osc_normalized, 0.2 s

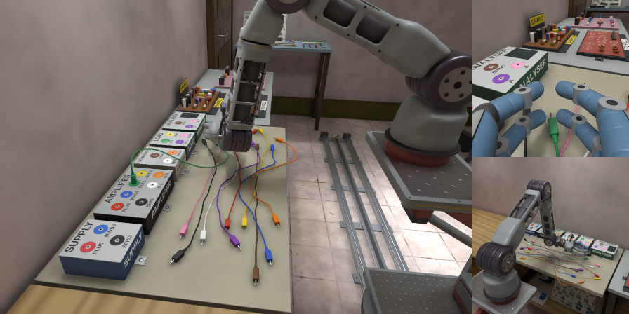R 827 -191 69, 35 -88 -31, -93 -37 0, 12, tips 18 -14 146, 18 14 146, -18 14 147, -18 -13 146. Base. Camera 659 776 514, 9 -86 -49, -99 -11 2

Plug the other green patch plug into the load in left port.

[0.003, -0.001, -0.011, 0.000, 0.000, 0.000, 0.80, 0.000, 0.000, 0.000, 0.000, 0.000, 0.000, 0.000, 0.000, 0.000, 0.000, 0.000, 0.000, 0.000, 0.000, 0.000]
